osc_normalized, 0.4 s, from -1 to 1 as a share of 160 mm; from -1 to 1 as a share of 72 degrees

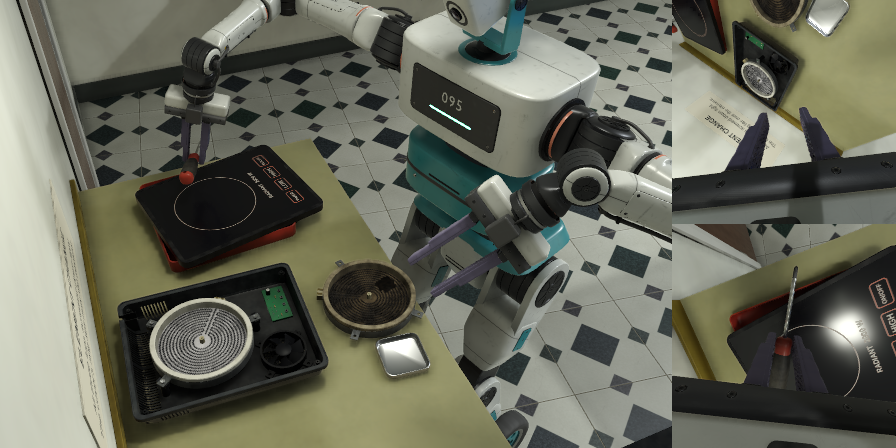R 420 -493 129, 13 -15 -98, -72 67 -20, 25. L 410 211 313, 54 -46 -71, -10 80 -59, 47. Base. Camera 954 645 1035, -47 -57 -68, -77 64 0

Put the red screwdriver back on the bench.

[-0.003, -0.004, 0.003, 0.000, 0.000, 0.000, 1.00, 0.000, 0.000, 0.000, 0.000, 0.000, 0.000, 0.27, 0.000, 0.000, 0.123]
